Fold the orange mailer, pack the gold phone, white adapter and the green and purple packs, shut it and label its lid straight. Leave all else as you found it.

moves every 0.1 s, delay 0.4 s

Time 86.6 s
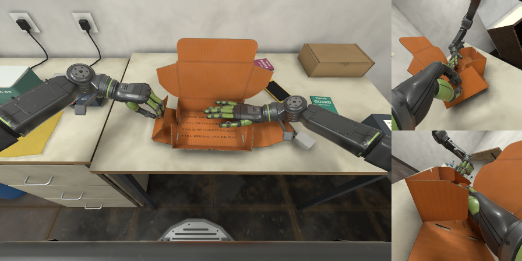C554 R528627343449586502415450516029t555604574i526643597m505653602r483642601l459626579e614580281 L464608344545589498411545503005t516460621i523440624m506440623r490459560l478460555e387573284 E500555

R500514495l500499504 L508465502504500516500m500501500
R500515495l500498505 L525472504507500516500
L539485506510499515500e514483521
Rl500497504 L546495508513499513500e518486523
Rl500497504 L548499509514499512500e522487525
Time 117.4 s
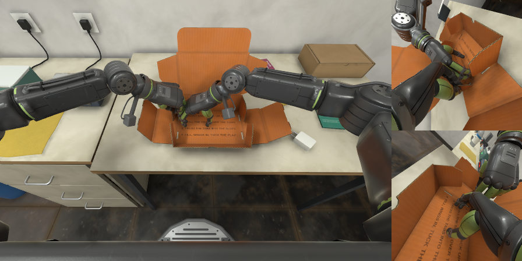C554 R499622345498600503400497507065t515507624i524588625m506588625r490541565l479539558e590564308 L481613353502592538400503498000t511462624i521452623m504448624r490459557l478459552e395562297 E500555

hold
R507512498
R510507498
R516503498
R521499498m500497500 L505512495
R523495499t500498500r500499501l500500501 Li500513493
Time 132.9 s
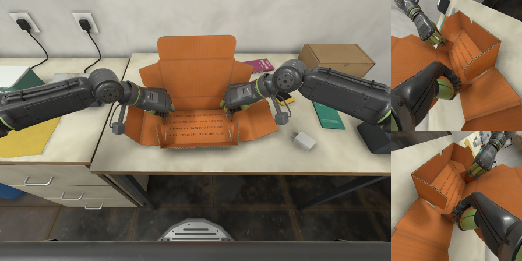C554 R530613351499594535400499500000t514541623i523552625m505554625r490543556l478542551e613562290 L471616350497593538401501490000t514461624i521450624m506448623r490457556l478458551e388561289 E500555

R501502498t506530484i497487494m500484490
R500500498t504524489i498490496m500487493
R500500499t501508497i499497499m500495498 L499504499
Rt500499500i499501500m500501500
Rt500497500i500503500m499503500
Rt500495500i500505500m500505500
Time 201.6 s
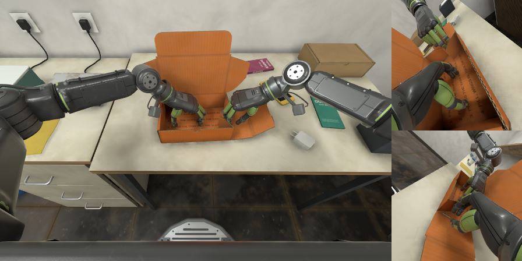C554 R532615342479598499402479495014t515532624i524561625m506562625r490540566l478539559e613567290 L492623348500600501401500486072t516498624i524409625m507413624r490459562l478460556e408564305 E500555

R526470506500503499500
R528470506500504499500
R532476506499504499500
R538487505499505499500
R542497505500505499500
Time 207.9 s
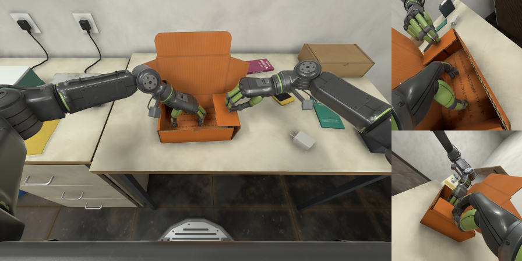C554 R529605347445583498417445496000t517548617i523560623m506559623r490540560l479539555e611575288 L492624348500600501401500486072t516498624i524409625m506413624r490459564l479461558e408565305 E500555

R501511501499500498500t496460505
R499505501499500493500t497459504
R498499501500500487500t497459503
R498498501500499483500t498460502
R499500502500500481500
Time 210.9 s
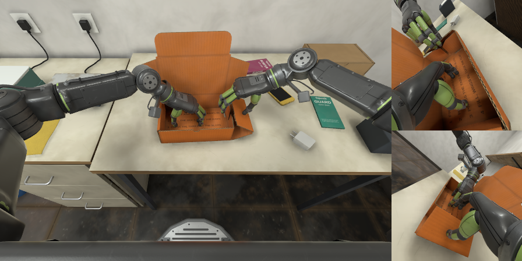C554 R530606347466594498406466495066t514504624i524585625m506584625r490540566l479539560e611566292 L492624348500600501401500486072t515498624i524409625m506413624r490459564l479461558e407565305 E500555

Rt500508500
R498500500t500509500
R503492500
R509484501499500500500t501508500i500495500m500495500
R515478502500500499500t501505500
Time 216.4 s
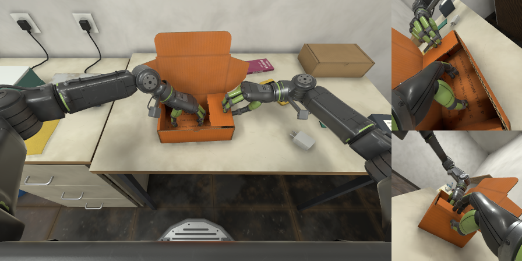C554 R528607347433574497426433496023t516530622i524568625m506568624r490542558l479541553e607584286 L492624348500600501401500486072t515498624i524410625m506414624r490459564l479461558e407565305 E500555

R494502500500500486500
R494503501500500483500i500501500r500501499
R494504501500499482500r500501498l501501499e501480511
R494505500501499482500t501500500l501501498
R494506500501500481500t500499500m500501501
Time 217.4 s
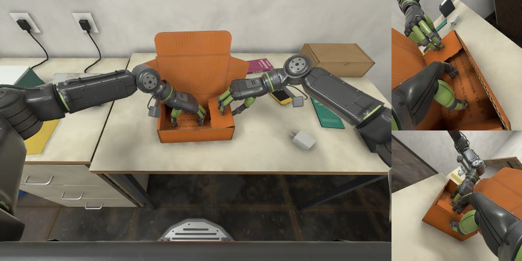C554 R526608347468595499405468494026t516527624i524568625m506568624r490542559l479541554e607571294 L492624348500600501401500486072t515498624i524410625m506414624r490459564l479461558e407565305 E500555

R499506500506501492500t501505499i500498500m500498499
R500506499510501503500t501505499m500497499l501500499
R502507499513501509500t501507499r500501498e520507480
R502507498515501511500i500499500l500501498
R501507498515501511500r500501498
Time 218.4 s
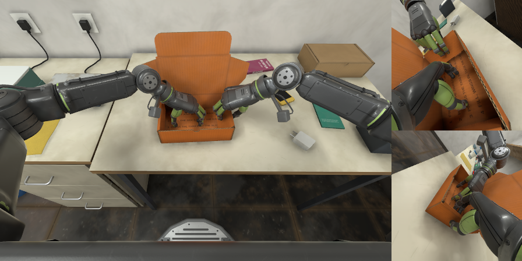C554 R526613347485596524401486495023t516528623i524568625m506566623r490542558l478542552e612569290 L492624348500600501401500486072t515498624i524409625m506414624r490459564l479461558e407565305 E500555

R499510501t500499501m500501501r500499503
R500511501r500499504l500499503
R500512501t500502500i500499500
Rt500502500i500498500 L496519498
Rt500501500
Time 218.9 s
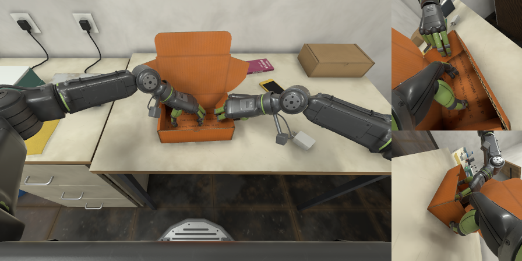C554 R525616347476587543403476495028t515526624i524569626m506568624r490542558l479541554e617573282 L492624348500600501401500486072t515498624i524409625m506413624r490459564l479461558e407565306 E500555

hold
Rt500503499i499497499m500499499r500499505l501500501
R501510501498500499500t501515496i499492498m500493498r500500504l501500500
R502509501498500497500t502527491i498486496m500488495r500500503l501500498
R502509501498500496500r500500501
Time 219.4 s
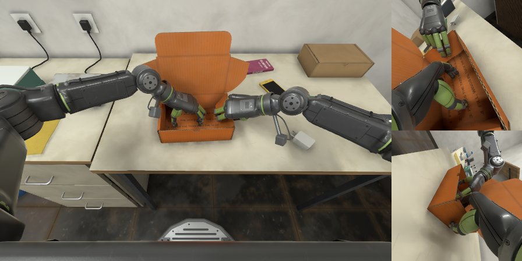C554 R526616347476586544403476495029t515525625i524570626m506569625r490541558l478540557e617574282 L492624348500600501401500486072t515498624i524409625m506413624r490459564l479461558e408565306 E500555

R501509501498500495500t503527490i499489497m500491497r500501500
R502508501498500495500t503528489i499490497m499492498l500501498
R502508501498500495500t503529488i499490497r500499500
R502507501499500495500t503530488i499488497m499490497l500501498
R503507501499500495500t503530487i498487496m500490496r500499500l500501498
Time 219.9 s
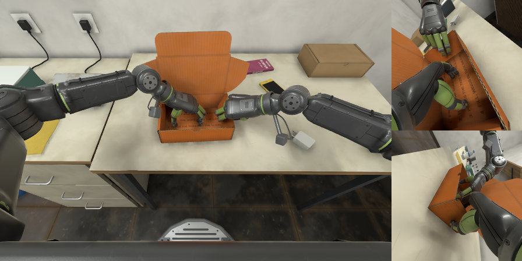C554 R526616347479587544402480495017t515530623i523563624m506562622r490543558l479540555e617572283 L492624348500600501401500486072t515498624i524409625m506413624r490459564l479461558e408565306 E500555

Rt504531487i498486496m500489496r500499499
Rt504532485m500489495
hold
Rt504533484i498487495m499489495l500500499
hold
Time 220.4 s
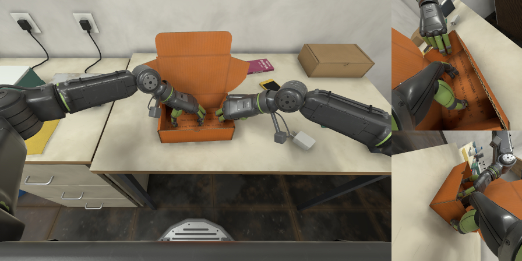C554 R527616347487589545401489494012t515533623i523561624m506560623r489544557l478541553e616571285 L492624348500600501401500486072t515497624i524409625m506413624r490459564l479461558e408565306 E500555

hold
R501501501499500502500t502518494i499493498m500494498r500499500
R500497501499501504500t501500500i501500500m501500500r500500501l500500501
R499495502499501506500t500498500i500502500m501502500
R498493502500500507500t500496500i500504500m500504500
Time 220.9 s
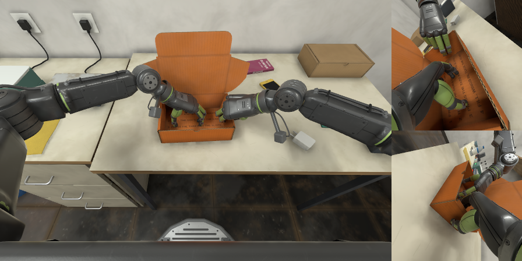C554 R527616347488589544401490494010t515534623i523560624m505559623r489544557l478541551e616571285 L492624348500600501401500486072t515497624i524409625m506413624r490459564l479461558e408565306 E500555

R499493501500500507500t500490500i500510500m500510500r500499501l501500501
R499495501500500507500t500487500i500514500m500516501r500498503l501499503
R499498501499500506500t500488500i500514500m500515501r501496504l501500503e503500496
R499502500499500506500t500495500i500511500m500506501r501497504l501498505
R500504501500500506500m500500501r500500503l501499504
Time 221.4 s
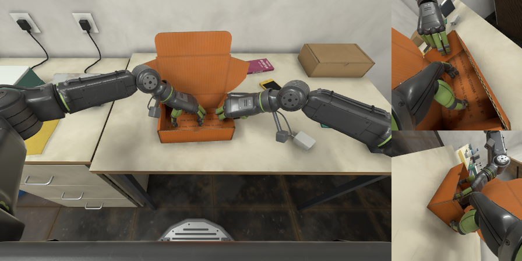C554 R526614347481588544402482494021t515528624i523565625m506563624r489544558l477541552e617571283 L492624348500600501401500486072t516498624i524409625m506413624r490459564l479461558e408565305 E500555

R500505501500500505500t500502500m500497500r500501503
R499506501i501499500m500498500r500500502l500500502
R498507501i501496500m500498500r500500502
R497509501i500493500
R497511500499500500500r500500503
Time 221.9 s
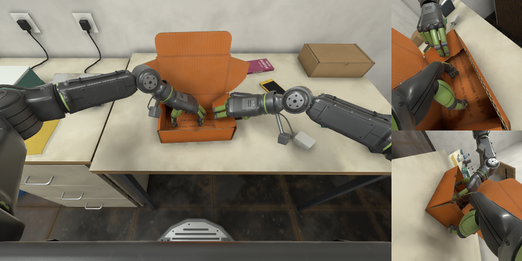C554 R526614347471586543405471495047t515517624i523582625m506577625r490541563l479539558e618573281 L492624348500600501401500486072t515498624i524409625m506413624r490459564l479461558e408565305 E500555

R497514500i500495500m500499500r500499505
R497516500i500496500
R498519500i500499500
R498521499t500505500i499499500m500497500r500499504l501500500
R498521499t500507500i499498500r500499501l501500497
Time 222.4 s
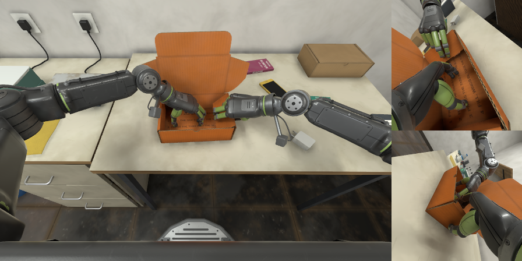C554 R525615347470584544405469495043t515518624i524577625m506575625r490542562l478539559e618575280 L492624348500600501401500486072t515498624i524409625m506413624r490459564l479461558e408565306 E500555

Ri500498500r501499500
Rt501505500i500499500r501499501
R499519498497499500500t501504500l500501498
Rt501503500i500501500m500501500r501498504l500501499
Rr501498505l501500500
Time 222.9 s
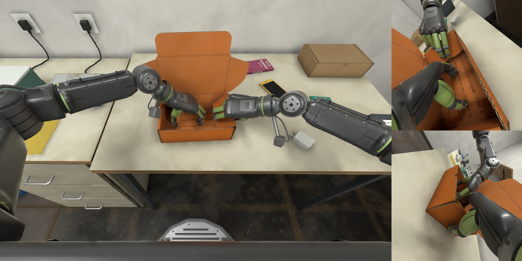C554 R524616348470584545405469495040t515518624i523575625m506572625r489543558l479539557e617575281 L492624348500600501401500486072t515498624i523409625m506413624r490459564l479461558e408565306 E500555

R500517497t501505499l501499501
R499509497t501509499i500497500m500498499l501500501
R499501498t501514497i500494499m500495498r501498503l500501499
R500496498498500503500r500499500l501501498
R501492499499500504500t501515497i500494499m500495499r500500498
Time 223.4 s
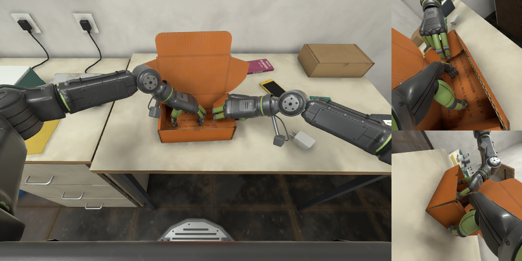C554 R524616348471585545405470494042t515517625i523576625m506573625r489543557l478540556e617575282 L492624348500600501401500486072t515497624i524409625m506413624r490459564l479461558e408565306 E500555

R501493499500500504500l500501498 L496519498
R500496500500500504500i500496500m500497500r500501498l500500498
R500498500500500504500t501510499i499496500m500496500l500500498
R500498501500500503500t501510498m500496499l500501498
R501499501500500503500t501511498i500496499m500495499
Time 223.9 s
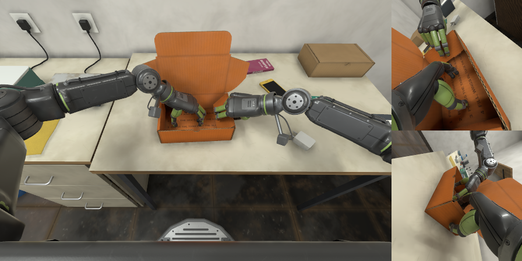C554 R525614347468585543406467495030t515524623i524571625m506568624r490542557l479541554e618575279 L492624348500600501401500486072t516498624i524409625m506414624r490459564l479461558e407565305 E500555

R501500501500499503500t501512498i500496499m500495499
R500504500
R498508500499500501500i500497500m500495499
R498512500t502509498i500497500m500495498
R497514500i500497500
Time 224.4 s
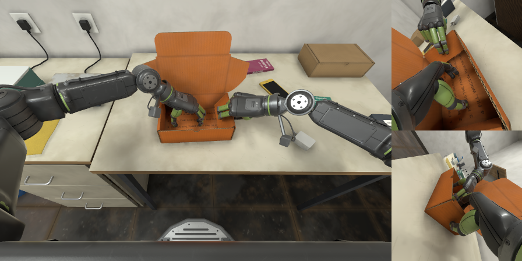C554 R526613347464583543408462495025t515526624i523568624m506566624r490543556l478542551e618576278 L492624348500600501401500486072t516498624i524409625m506414624r490459564l479461558e407565305 E500555

R496512500
Rt503508499m500498500
hold
Rt503508498
R496512500498499499500t503507498
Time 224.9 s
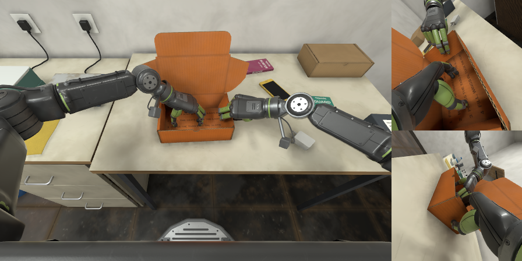C554 R527615348462582544408461495016t513531623i523563624m506563623r490544556l478542551e618578277 L492624348500600501401500486072t515498624i524410625m506414624r490459564l479461558e407565306 E500555

R495513500498499496500t503505499i500501500e498497506
R495514500498499492500m500499500
R494515500498499491500
R494516500498499490500
R494517500498500490500r500500501
R493518500498500490500
R494518499497499490500
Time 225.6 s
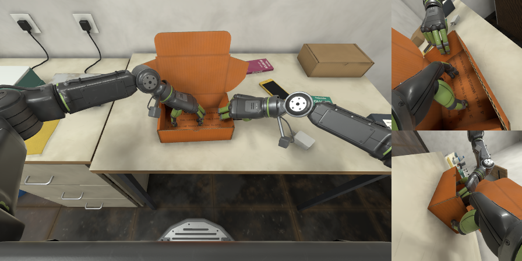C554 R527615348467583544406465495016t514532623i523564624m507563624r490544556l478542551e618576279 L492624348500600501401500486072t515498624i524410625m506414624r490459564l479461558e407565306 E500555

R494518499497499490500
R495517499497500493500
hold
hold
hold
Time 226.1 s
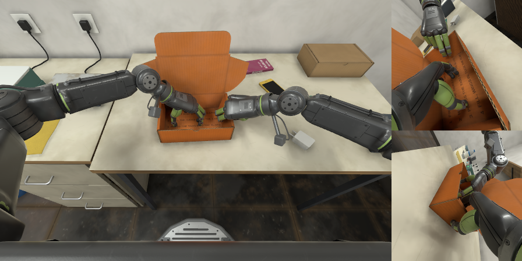C554 R526617348481587545402482494018t514530623i523564624m506562624r490543554l478542551e616572284 L492624348500600501401500486072t515498624i524410625m506414624r490459564l479461558e407565306 E500555

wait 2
R499501503500500500500
hold
Rt502509498i500498500m500497499
Rt500509498
hold
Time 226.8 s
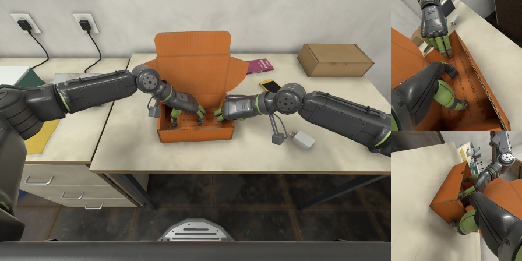C554 R526617348484588545401485495018t514529624i523564624m506562624r490543554l478542551e616571285 L492624348500600501401500486072t515498624i524409625m506413624r490459564l479461558e407565306 E500555

Rt499507498m499499500
Rt499505499i500501500
R497505500499500500500t499503499i500502500m500501500r500499501
R496513498497499499500r500499502l501499501
R496519497496499498500t499503500r500499504l501499502
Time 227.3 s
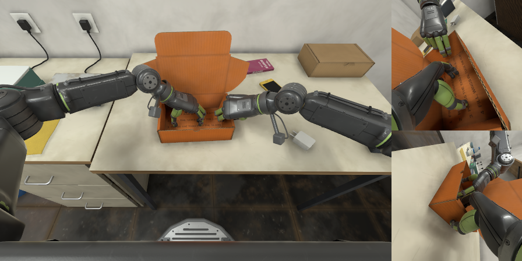C554 R526617348484587546401485495017t515530624i523562624m506561624r490543555l478542551e616571284 L492624348500600501401500486072t515498624i524409625m506414624r490459564l479461558e407565306 E500555

R497519497496499498500t501506499
R498518497t502510498i500498500m500498500r500499504
Rr500500502l500500499
hold
Rt502501500i500502501m500504501r500497512l501498507
Rt502502500r500497514
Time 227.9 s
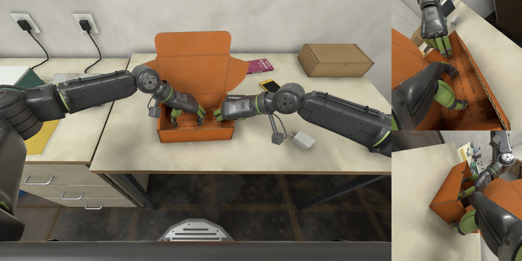C554 R525617348484588545401485494021t513527624i523564624m506562624r490543555l478541553e615572285 L492624348500600501401500486072t515498624i524409625m506413624r490459564l479461558e407565306 E500555

R499501503500500500500r500498515
Rt503503500r500500514
Rt502503500r500501510
Rt501504500r500501509
hold
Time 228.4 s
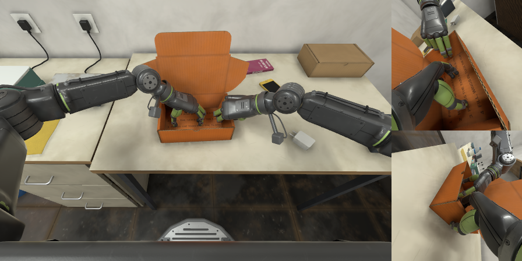C554 R525617348484588545401485494022t513526624i523564625m506564625r490540557l479539557e616572285 L492624348500600501401500486072t515498624i523409625m506413624r490459564l479461558e407565306 E500555

R498512501497500499500t500504499r500502507
R498522499495499498500t499504499
R498527497
Rt499505499
R499525496
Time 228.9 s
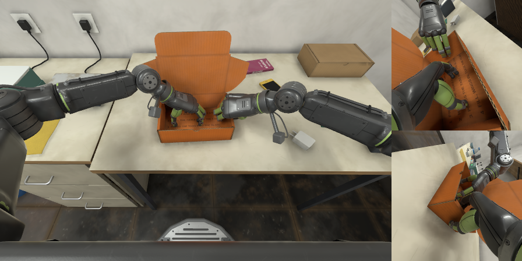C554 R525616348484587546401485494022t516527625i523565625m506565625r490539567l479539560e616571285 L492624348500600501401500486072t515498624i524409625m506413624r490459564l479461558e407565306 E500555

R499525496495500498500t499506499 L496520499
hold
hold
R500517497t500503499i500495500m500496500r500500505
R501511497t500502499r500500503
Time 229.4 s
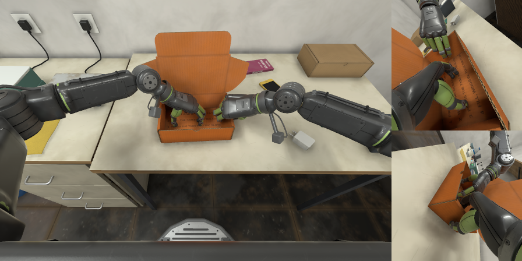C554 R525617349484588546401485494022t515527625i523565625m506565625r490540564l479539559e616572285 L492624348500600501401500486072t515498624i523409625m506413624r490459564l479461558e408565306 E500555

R501510498496499498500i500495500m500496500
R503510498498500497500t500502500i500500499m500495500r500499502 L496520498
R504510498498500497500i500498500m499500500 L496519498
R504510498498500497500t501515496i499491497m499494497r500500501l500500499
Rt503528490i498484495m499488494r500500498l500500497
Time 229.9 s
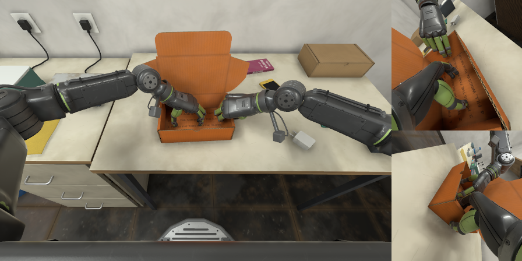C554 R526616348485589543401486494020t515527625i523562626m506562625r490541564l479539560e616571285 L492624348500600501401500486072t515498624i524409625m506413624r490459564l479461558e408565306 E500555

Rt504536483i497479491m499483491l501500497
Rr500501498l501501497
Rt505536483m500485492r500501498l501501498
R503509498t504535484i496484494r500501498l501501498
Rm500488494l500500498
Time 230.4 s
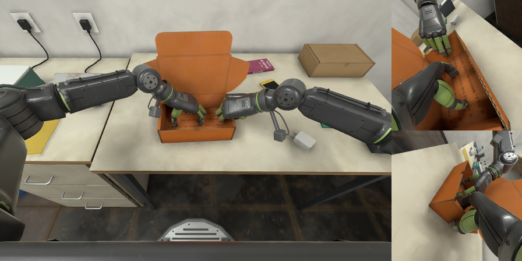C554 R527616347488589543401489494013t515531624i524559625m505558624r489542562l478539557e616571285 L492624348500600501401500486072t515498624i524409625m506413624r490459564l479461558e408565306 E500555

hold
Rr500499499l500500498
R502509498499500500500t504531486i499488495m501490495l500501498
R502511498499500499500t504528488i499490496m501492496
R502513498499500498500t503525490i499492496m501493497l500501498
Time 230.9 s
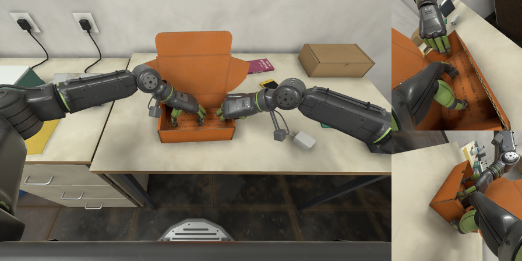C554 R527617347489590543401490494007t515533623i522555624m505555623r489545559l479540554e616571286 L492624348500600501401500486072t515498624i524409625m506413624r490459564l479461558e408565306 E500555

R502516498499500497500t502524491i499493497m500495498
R502518498498501497500t503522492m500494497r501499499l500501499
R503520497498500497500t503521492
R503522497498500497500m500495497r501499499
Rt502520493i499493497m500495498
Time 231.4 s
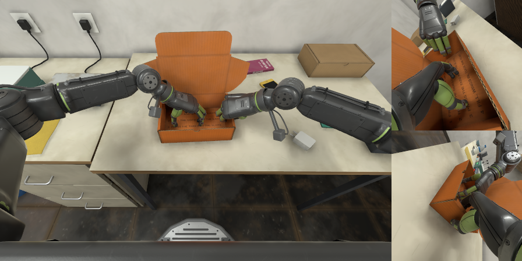C554 R527617348491590543400493494007t515533623i522555624m506555623r489545558l478541552e615570286 L492624348500600501401500486072t515498624i524409625m506413624r490459564l479461558e408565306 E500555

R503522497498500498500m500496498r500499499
Ri499494498
hold
R504520497t502515495i499496498m500497499
R503513498497500501500t501505499i500498499m500499500
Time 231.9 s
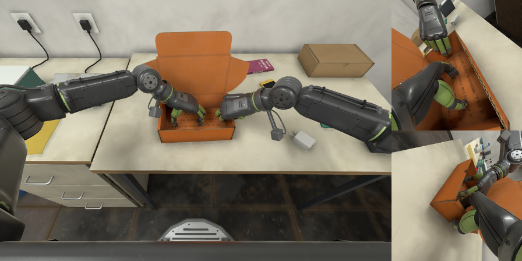C554 R527617348494590544400496494007t515532623i523555624m506554622r489545557l478542551e614570288 L492624348500600501401500486072t515498624i524409625m506413624r490459564l479461558e408565306 E500555

R502506498497500502500t500499500i500501500m500501500
R503503498498501503500t500498500i500502500m500502500
R503500499t502507499i501502501m500502502r501496510l501497509
R503500500500500503500t503522494i500495498m499495499r501496507l501498507
R503501501500500503500t504533487i498488495m499488495r500498504l501499503
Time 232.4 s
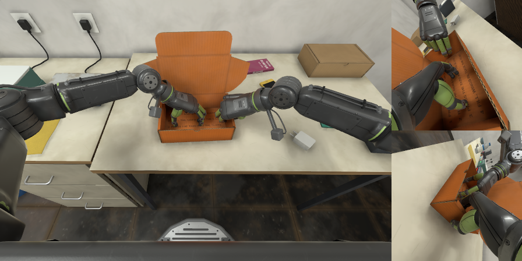C554 R527617348494590543400496494009t514531624i523555624m506555623r489544556l478542551e614570288 L492624348500600501401500486072t515498624i524409625m506413624r490459564l479461558e408565306 E500555

R502504501499500503500t504535483i497484493m499485491r500501498l501501498
R502504501m499484491
Rt504533484m499486493r500501498l501501498
R501503500499501501500i498487495r500501498l500500498
Rr500501498l500500498
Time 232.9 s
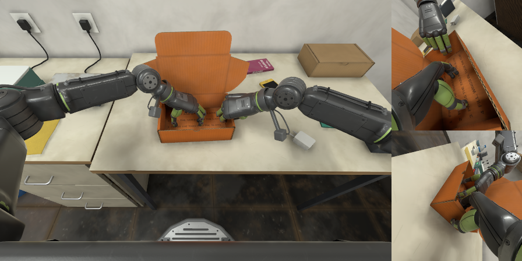C554 R527616347490590543401492494005t515535623i523555623m506555624r490542561l479540556e615570286 L492624348500600501401500486072t515498624i524409625m506413624r490459564l479461558e408565306 E500555

Rm496486492r500500498l500500498
hold
hold
R500507500499500498500t503529487i499489495m496487493r500500498l500501499
R500509500500500496500t502526489i499491496m496489494
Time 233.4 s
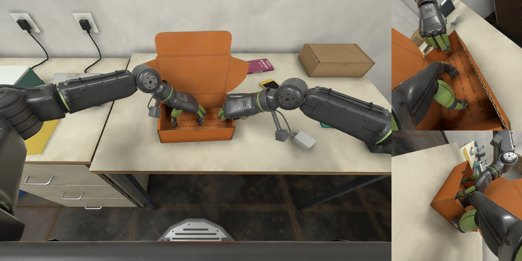C554 R527616347488590542401490495003t515536623i522554624m509555624r490544558l479540553e616570285 L492624348500600501401500486072t515498624i524409625m506413624r490459564l479461558e408565306 E500555

R500512500500500495500t502524490i499492497m497490495l500501499
R500514501499500495500t502522491i498493497m499491495
R500516501498500495500t503521492i499494498m500491496
R500519501498500495500m500493497
Rt504520492
R501518501t504520493
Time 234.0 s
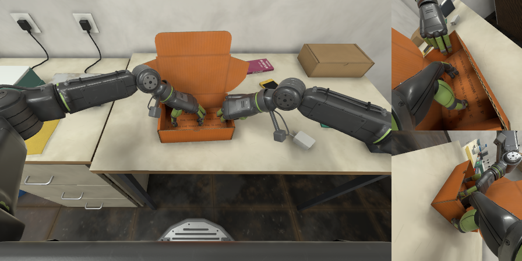C554 R527617347492590544400494494003t514536623i523554624m506555623r490543555l478542551e615570287 L492624348500600501401500486072t515498624i524409625m506413624r490459564l479461558e408565306 E500555

Rt504519493
hold
R501517501
R501512501
R501507501t502514495i499496498m500495498e500498501
R501506501t501505498i500498499m500498499e500497501
Rt500499500i500501500m500501500
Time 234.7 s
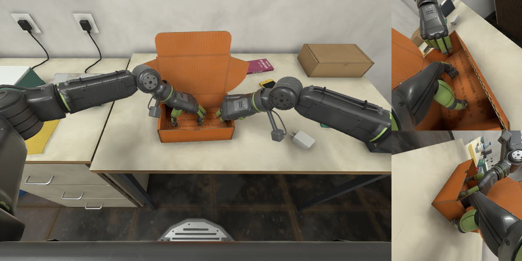C554 R527617348495590544400497494004t514536623i523554624m506555623r490544554l478542551e614570288 L492624348500600501401500486072t515498624i523409625m506413624r490459564l479461558e408565306 E500555

Rt500497500i500503500m500503500r500500499
Rt500495500i500505500m500505500
Rt501490501i500512501m500512501r500498505l500498504
Rt501490501m500511502r500496507l500499503
Rt501495501i500508501r500498509l501498506
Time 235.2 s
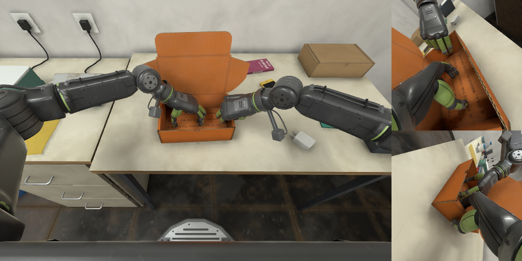C554 R527617347496590543400498494008t514533623i524556624m506556623r490544555l478542551e614569288 L492624348500600501401500486072t515498624i524409625m506413624r490459564l479461558e408565306 E500555

Rm500503501r500499509l501500503
R501507502499500499500r500500513l501500503
Rm500501500r499500513l500500502
Rr499501512
Rr499502510l500500502
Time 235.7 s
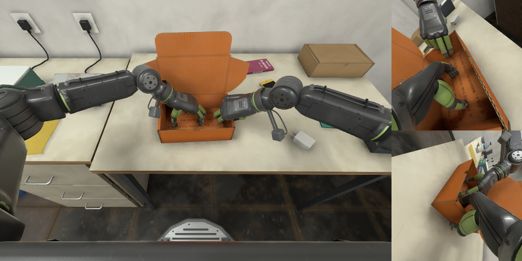C554 R527617347496590543400498494029t515524624i524568625m506568625r490541559l478540556e614569288 L492624348500600501401500486072t515498624i524409625m506413624r490459564l479461558e408565306 E500555

Rr500502509
Ri500501500r500502509l501500501
R500507502 L496516498
R500488503r500503508 L496497498
R500467504t500494500i500506500m500506500l500499500 L496475499
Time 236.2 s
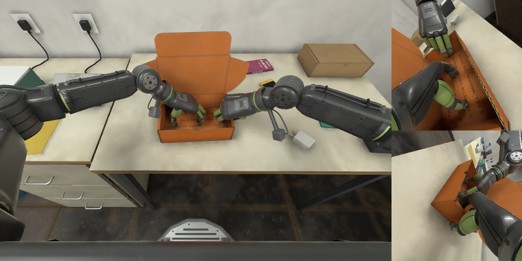C554 R527616347495590544400497494029t515524624i524569625m506569625r489539566l478540559e615569288 L492624348500600501401500486072t515498624i524409625m506413624r490459564l479461558e408565306 E500555

R502454502499502500500t500482500i500518500m500518500r500502500 L498453500t500500501r500500502l500500501
R507456497499505501500t500471500i500529500m500527500r500499496 L497445497t500501500i501501500e494471501
R518470495498510501500t501472499i500528500m500531500r500499495 L490452493r500501501e490476497
R527485495497514502500t501479498m500521500r500499496 L480463493500498500500e485483492
R532494497496517503500 L466477493500496500500
